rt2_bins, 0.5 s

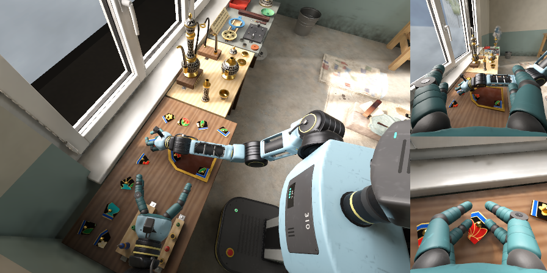R 669 -250 42, 79 -26 -56, -31 -95 0, 21, tips 19 -18 131, 19 19 131, -19 19 131, -19 -20 131. L 475 21 339, 10 -99 -7, -99 -9 -8, 112, tips 19 66 131, 19 -66 131, -19 -66 131, -19 66 131. Base. Camera 362 142 869, 7 -49 -87, -97 -23 6

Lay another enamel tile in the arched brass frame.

0 128 128 125 128 128 128 246 128 135 128 128 122 128 128 122 128 128 133 128 128 128 128 128 128 128 0 128 128 128 128 128 128 128 128 128 128 128 128 128 128 128
